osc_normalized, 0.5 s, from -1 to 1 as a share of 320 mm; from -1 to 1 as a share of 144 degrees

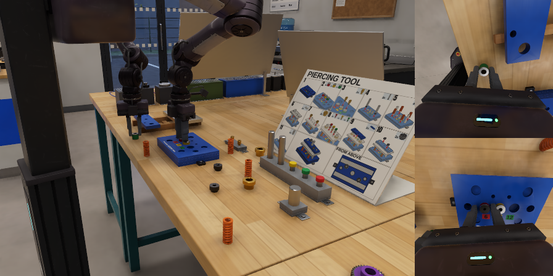R 324 18 45, 0 0 -100, -5 -100 0, 31. L 234 211 26, 0 0 -100, 91 -42 0, 23. Base. Camera -219 -888 403, 55 77 -33, 81 -58 -1

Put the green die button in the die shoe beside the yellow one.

[0.003, -0.007, 0.055, 0.000, 0.000, 0.000, 0.42, 0.000, 0.000, 0.000, 0.000, 0.000, 0.000, 0.84, 0.000, 0.000, 0.000]
